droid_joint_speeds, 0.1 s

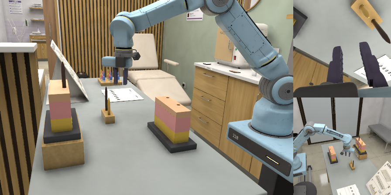R joints 21 38 4 77 -24 77 -94, 617 -189 162, 0 0 -100, 82 -57 0, 25. Torso joints 504. Camera 832 620 360, -34 -89 -30, -94 35 3

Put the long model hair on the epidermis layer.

[0.07, 0.50, -0.14, -0.96, -0.12, 0.55, 0.03, 0.65, 0.000]
